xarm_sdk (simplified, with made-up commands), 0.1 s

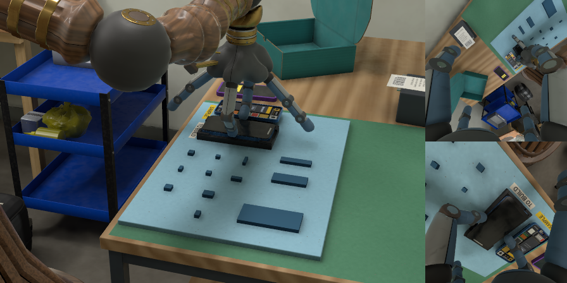R 596 132 40, 0 0 -100, 10 100 0, 62, tips 0 -41 172, 146 0 157, 0 40 172, -146 0 157. L 738 285 449, 0 0 -100, 0 -100 0, 195, tips 0 110 179, 110 0 179, 0 -110 179, -110 0 179. Camera 794 -1040 629, -19 86 -47, 98 22 1
right.set_servo_cartesian([595.9, 131.6, 39.9, -179.9, -0.2, 174.5])
right.set_gripper_position(268)
right.move_thumb(0.0, -40.7, 171.8)
right.move_index(145.7, 0.2, 157.3)
right.move_middle(0.0, 40.4, 171.9)
right.move_ring(-146.2, 0.0, 157.4)
left.set_servo_cartesian([738.4, 284.5, 449.2, -180.0, 0.2, 0.0])
left.set_gripper_position(850)
left.move_thumb(0.0, 109.7, 178.9)
left.move_index(109.7, 0.0, 178.8)
left.move_middle(0.0, -109.8, 178.8)
left.move_ring(-109.8, 0.0, 178.8)

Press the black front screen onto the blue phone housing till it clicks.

right.set_servo_cartesian([596.1, 132.0, 38.4, -180.0, -0.1, 174.5])
right.set_gripper_position(234)
right.move_thumb(0.0, -35.3, 165.5)
right.move_index(146.0, 0.2, 157.0)
right.move_middle(0.0, 41.4, 171.9)
right.move_ring(-146.3, 0.0, 157.7)
left.set_servo_cartesian([738.4, 284.5, 449.2, -179.9, 0.2, 0.0])
